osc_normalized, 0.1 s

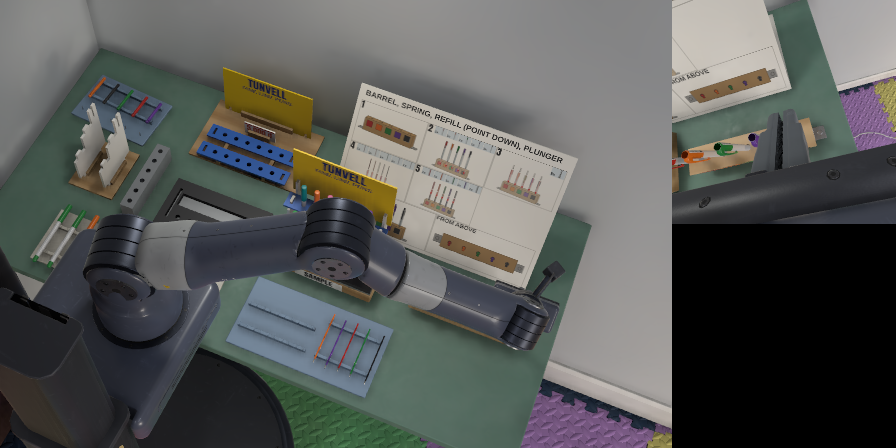R 361 -596 171, 64 2 -77, 3 -100 0, 3. Base. Camera -488 -543 1689, 48 17 -86, 41 -91 4

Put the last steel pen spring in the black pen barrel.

[0.000, 0.002, -0.016, 0.000, 0.000, 0.000, 1.00, 0.000, 0.000, 0.000]
